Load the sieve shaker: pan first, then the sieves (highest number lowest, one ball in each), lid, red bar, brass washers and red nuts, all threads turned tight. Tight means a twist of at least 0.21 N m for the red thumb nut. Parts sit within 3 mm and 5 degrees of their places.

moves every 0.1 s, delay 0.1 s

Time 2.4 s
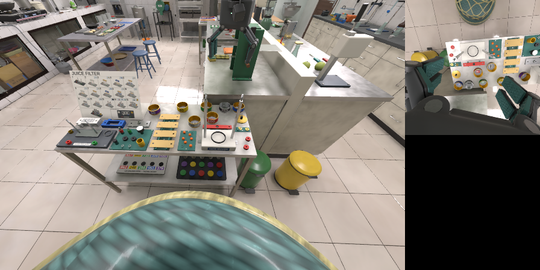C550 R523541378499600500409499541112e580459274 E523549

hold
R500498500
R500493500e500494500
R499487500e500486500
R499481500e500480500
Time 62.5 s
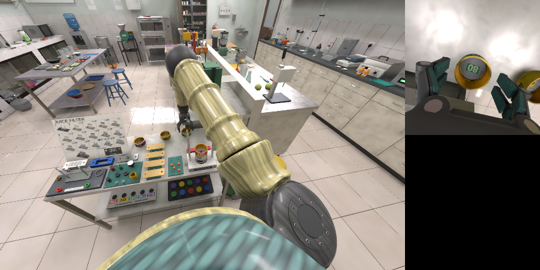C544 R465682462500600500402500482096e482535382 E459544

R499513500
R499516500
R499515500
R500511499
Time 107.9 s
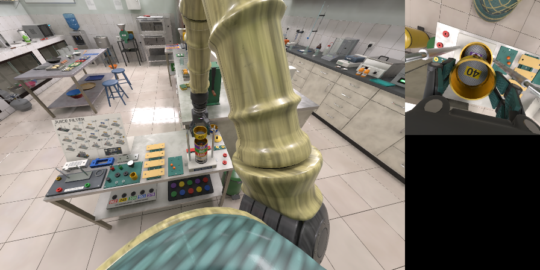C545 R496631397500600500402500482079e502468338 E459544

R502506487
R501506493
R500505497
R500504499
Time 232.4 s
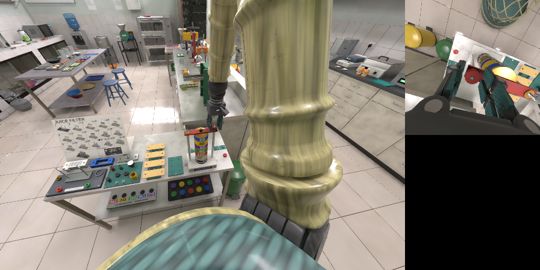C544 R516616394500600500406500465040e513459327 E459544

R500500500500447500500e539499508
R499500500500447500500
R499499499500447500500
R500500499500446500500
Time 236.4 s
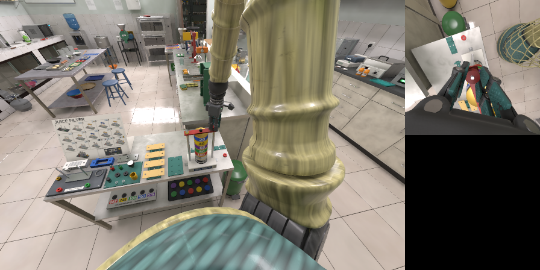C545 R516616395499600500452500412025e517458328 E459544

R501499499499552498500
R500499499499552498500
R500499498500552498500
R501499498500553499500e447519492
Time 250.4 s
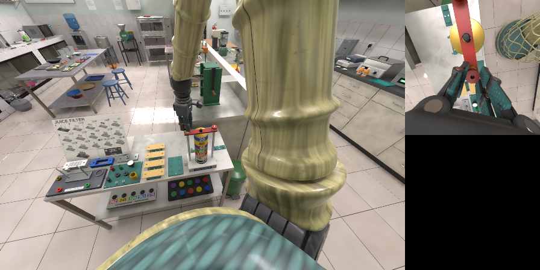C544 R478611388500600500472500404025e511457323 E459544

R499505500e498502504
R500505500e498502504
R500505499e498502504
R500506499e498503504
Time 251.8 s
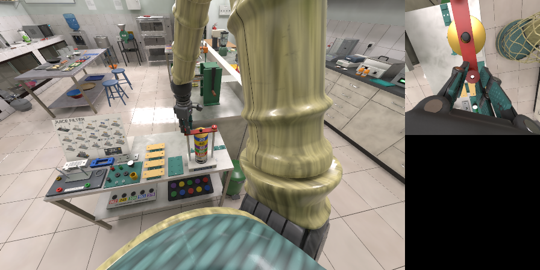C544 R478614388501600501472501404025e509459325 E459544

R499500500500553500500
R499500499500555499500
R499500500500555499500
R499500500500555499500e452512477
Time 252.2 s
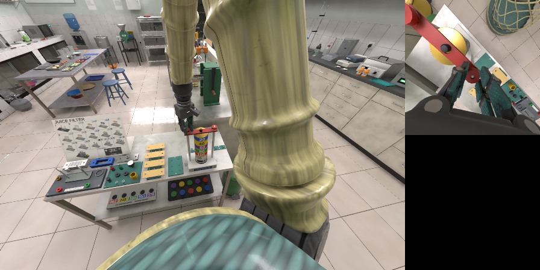C544 R478614388500600500416500446025e496460318 E459544

R499500500500554499500
R499500500500554499500
R499499500500551499500e461515482
R499499500500548499500e481508491
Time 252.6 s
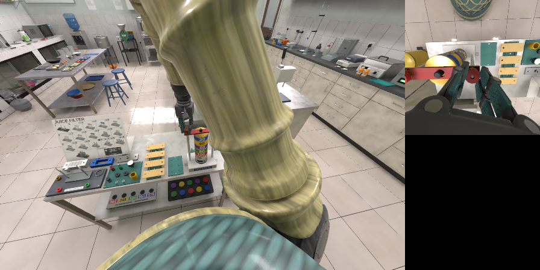C544 R478614388499600500403499524025e477465310 E459544

R499499500500547499500e494502497
R499499500500547499500e496501498
R499499500500547499500e500500500
R499499500500547499500e500500500
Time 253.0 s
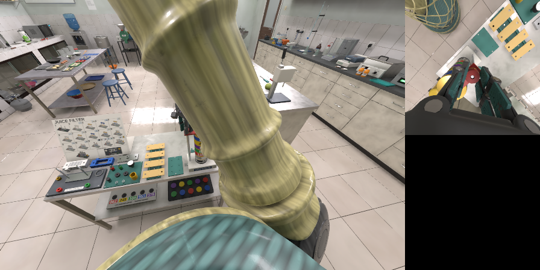C544 R478615388499600500442499582025e472467308 E459544

R499499500500547499500e497501499
R499499500500547499500e495502498
R499499500500547499500e500501500
R499499500500547500500e501500500
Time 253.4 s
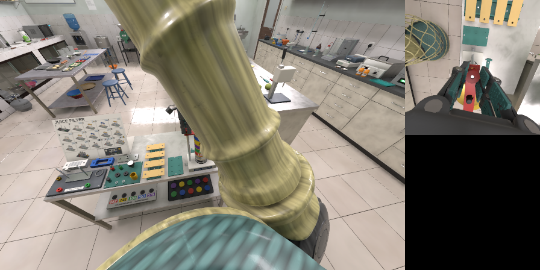C544 R478615388500600500509500600025e471468307 E459544

R499499500500547500500e499501499
R499499499500536500515e499500499
R499499499500518500500
hold
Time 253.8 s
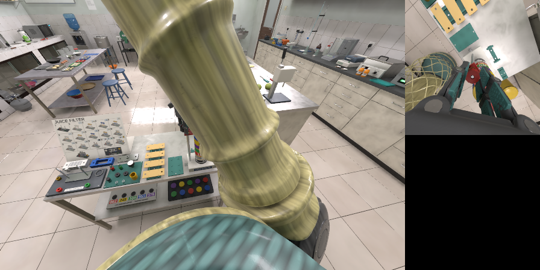C544 R478615388500600500567500574029e471468307 E459544

hold
R501500500500488500500
R501500500500467500500
R500500500500451500500e541484519
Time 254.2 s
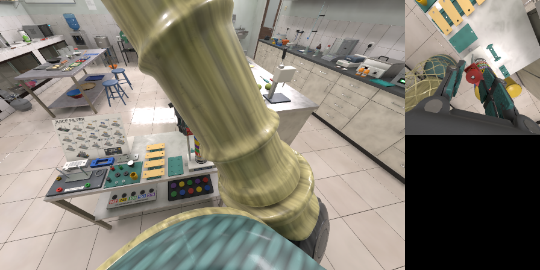C544 R478615388500600500565500576040e472467308 E459544

R500500500500446501500
R500500500499446501500
R500500500500447500500
R499500500500447500500
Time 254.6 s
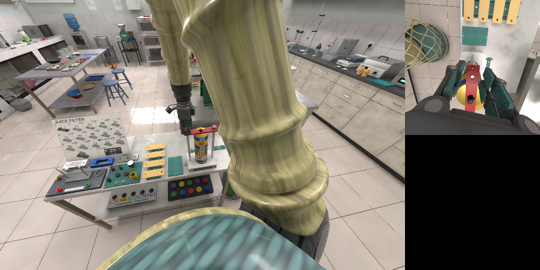C544 R478615388500600500495500600040e490461316 E459544

R499499499500447500500
R500499499499447500500e543497522
R500500500499447501500
R500500501500447501500
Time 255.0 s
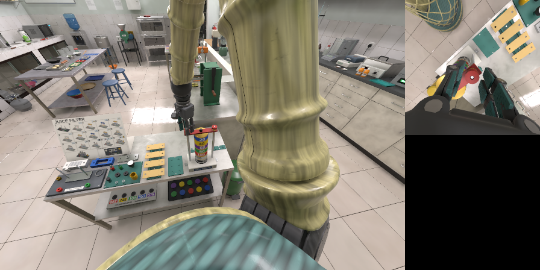C544 R478615387501600500425500566040e507459324 E459544

R500500500500447500500
R499500499500446500500
R500500499500446500500
R501500500499447500500e543511524
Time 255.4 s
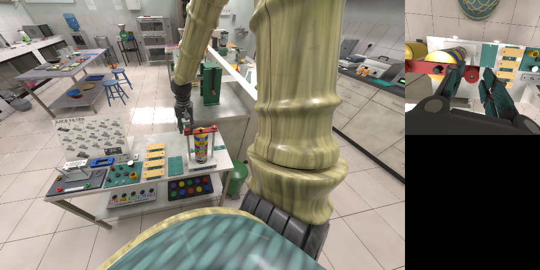C544 R478615388500600500400500492040e525460334 E459544

R500499500499447500500
R499500500500447500500
R499500500500447500500e543519525
R499500499499447500500
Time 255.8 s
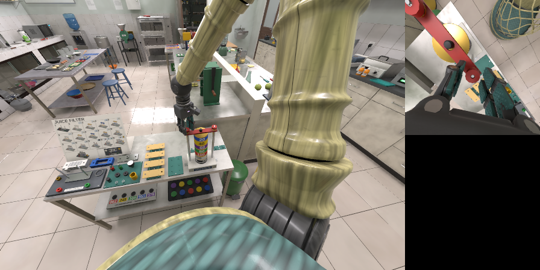C545 R478614388500600500437500423040e542465343 E459544

R500500500499447501500
R501500500500447501500
R500500499500447500500
R499500499500446500500e533529523
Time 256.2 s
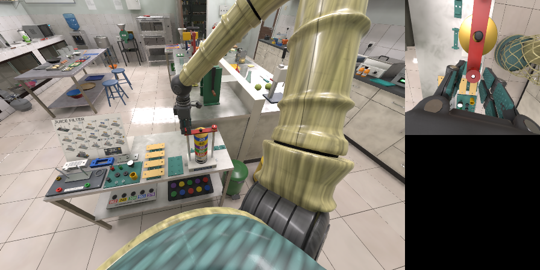C545 R478614388500600500510500401040e560475353 E459544

R499500500500446500500
R500500500500447500500e529531520
R500500499500447500500
R499500499499446500500
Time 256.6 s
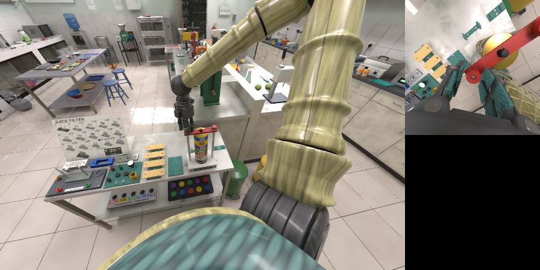C545 R478615388500600500579500438040e573488362 E459544

R499500499499447500500e519528515
R499500500500459500500
R500500500500480500500
R499499499500495500500
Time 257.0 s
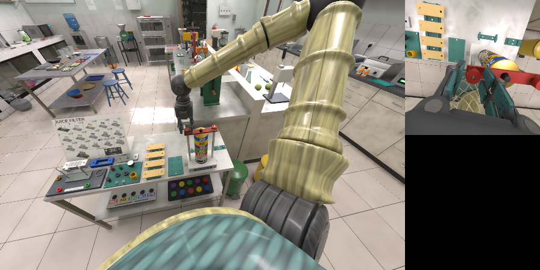C545 R478615388500600500600500507040e582499368 E459544

hold
hold
R500500500500500500460
hold
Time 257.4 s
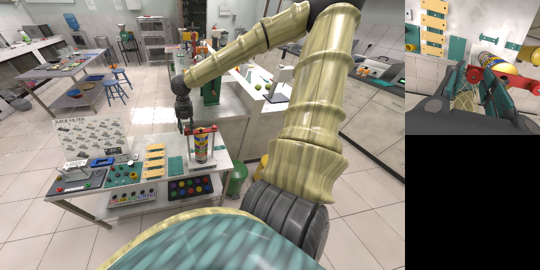C544 R478615388500600500599500512040e582499369 E459544

hold
hold
hold
hold
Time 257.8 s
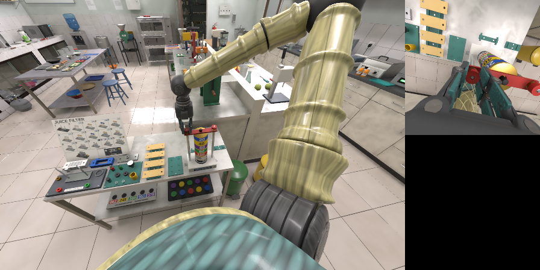C544 R478615388500600500599500512026e582499368 E459544

R498499500500512501500
R498499500500532500500e491486493
R498499499501547500500
R498499499501552500500e481474486
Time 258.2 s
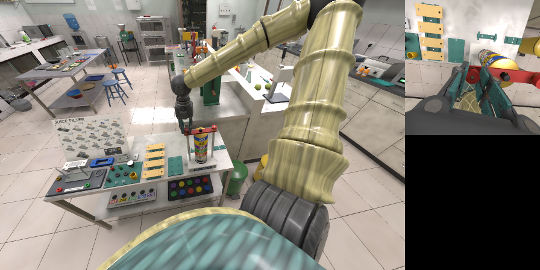C544 R478615388500600499600500491025e580497367 E459544

R498500500501552500500
R498500500500553500500
R498500500501554500500e472472482
R498500500501553500500
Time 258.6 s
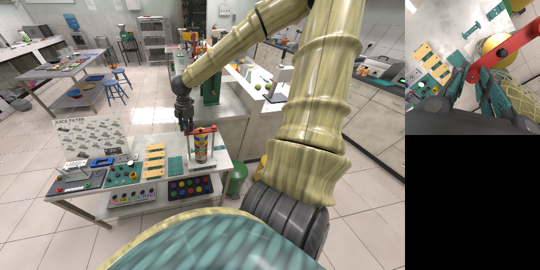C544 R478615388500600499565500424025e571485361 E459544

R498500500501553500500
R498500500501553500500
R498500500500553499500
R498500500500553499500e459477476
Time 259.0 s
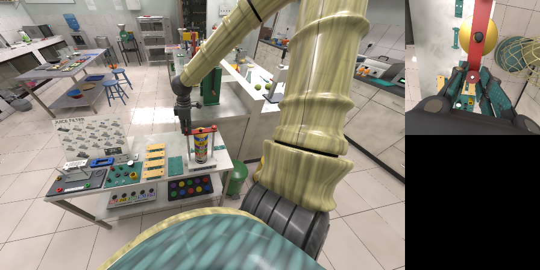C544 R478615388499600500493500400025e557474352 E459544

R498500500501553499500
R498500500501552499500
R498500500501553499500e458484477
R498500500501553499500
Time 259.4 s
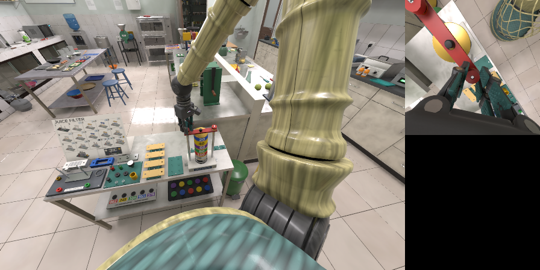C544 R478615388500600499426499433025e540465342 E459544

R499500500501553499500
R499500500501553499500
R499500500501552499500
R499500500500552499500
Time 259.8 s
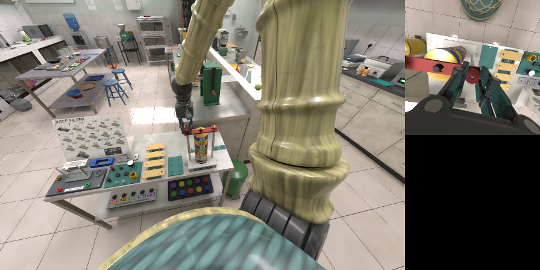C544 R478615388499600500400499505025e524460333 E459544

R499500500500553498500e457498479
R499500500500553498500
R499500500500552498500
R499500500500552499500
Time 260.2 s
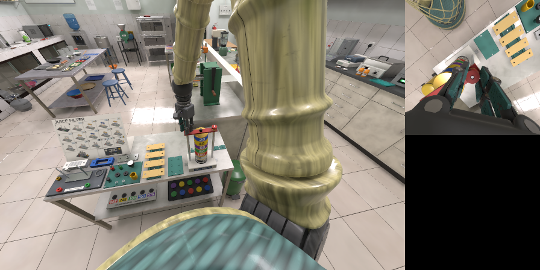C544 R478615388499600500432500573025e508459325 E459544

R499499500500540499515
R499499500500519499500
R500500500500505499500
hold
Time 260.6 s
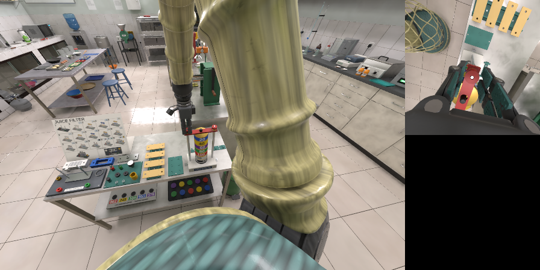C544 R478615388499600500482500598039e495460318 E459544

R500500499500487499500
R500499499500466500500e526496513
R500499500500451500500
R501500500500447501500
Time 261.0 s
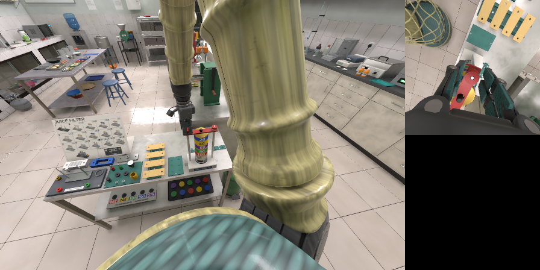C544 R478615388500600500460500592040e499460320 E459544

R500501500500447501500e542500522
R499500500500447500500
R499499500500447500500
R500499500499447500500e542506523
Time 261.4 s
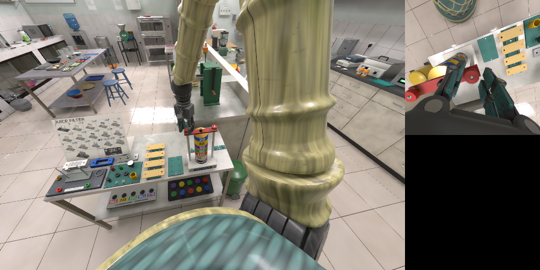C544 R478615388500600500407500536040e516459329 E459544

R500500500499446500500
R500500500500447500500
R499500499500447500500e542513524
R499500499500447500500
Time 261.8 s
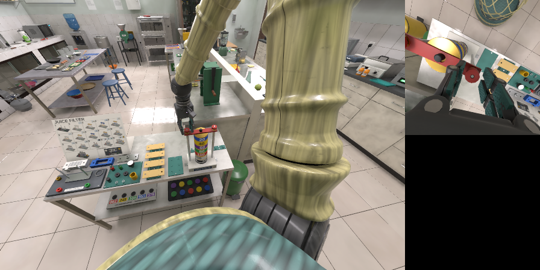C545 R478615388500600500409500458040e533462338 E459544

R500500500499447501500
R501500500499447500500
R500500500500447500500
R499500499500446500500e539527524
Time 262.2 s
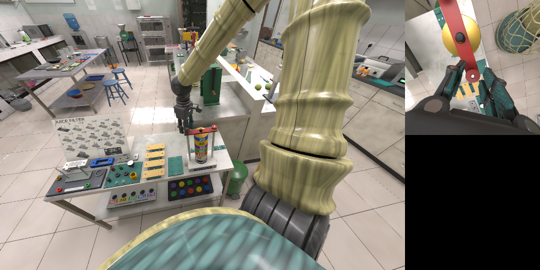C545 R478615388500600500467500406040e551470349 E459544

R499500499500446500500
R500500500500447500500
R499500500499447500500e532530522
R499500499499447500500
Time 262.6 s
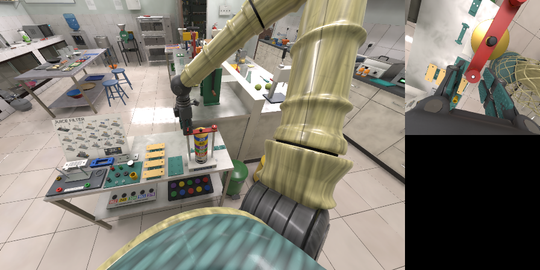C545 R478615388500600501545500411040e566481358 E459544

R500500500500447501500
R500500499500446501500e523529515
R499500499500446500500
R499500500500447500500e517527514
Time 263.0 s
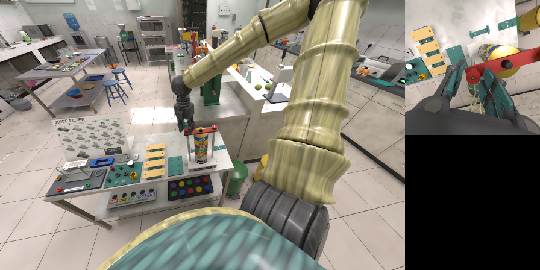C544 R478615388500600500595500470040e579494366 E459544

R499500500500446500500
R500500499500446500500e514525511
R500500499500447499500
R499500499499446500500e510522509
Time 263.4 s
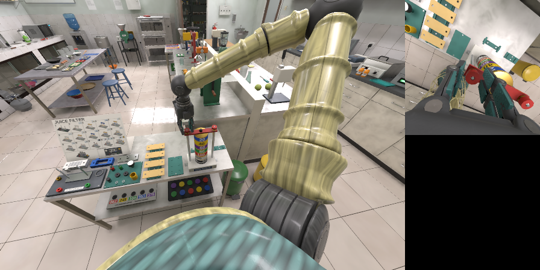C544 R478615388500600500588500547040e585505371 E459544

R499499500499458500500
R500500500500480500500
hold
hold
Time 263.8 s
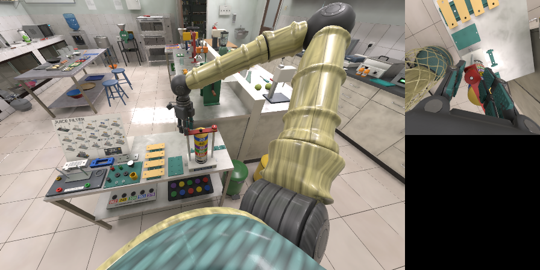C545 R478615388500600500548500588040e588511373 E459544

hold
R500500499500500500460
hold
hold
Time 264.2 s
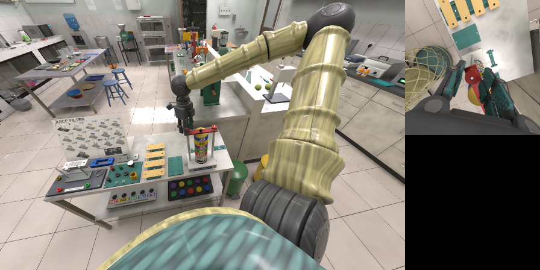C544 R478615388500600500548500588038e588511373 E459544

hold
R499499500500512500500
R499499500500533500500e495490496
R499499500500548500500
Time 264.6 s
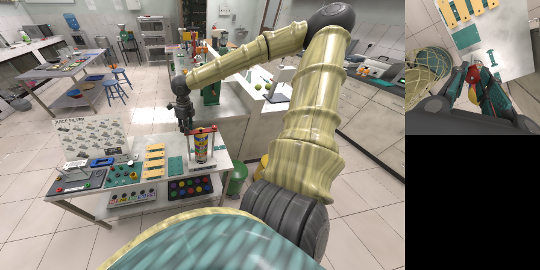C544 R478615388500600500553500585026e588510373 E459544

R499499499501553500500e490480492
R499499499501554500500
R499499499500554500500
R498499499500554500500e483476488
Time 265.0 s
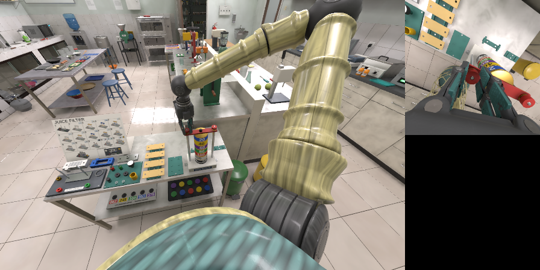C545 R478615388500600500597500526026e584503370 E459544

R498499499500553500500
R498499499500553500500e479473486
R498499499501553500500e477472485
R498499500501554500500
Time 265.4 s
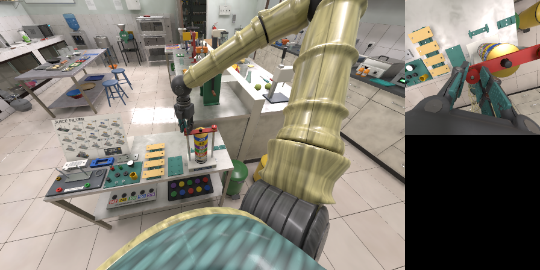C544 R478615388500600499586500449025e576492365 E459544

R498499500500554500500
R498499500500554500500e467471480
R498499500501553499500
R498499500501554499500e462472477
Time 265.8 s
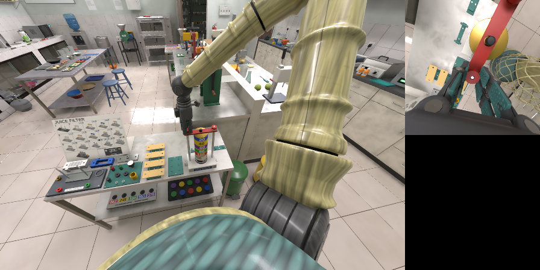C544 R479615388499600500523500403025e565480357 E459544

R498499500501554499500
R498499500501553500500
R498499500501553499500
R498499500501553499500
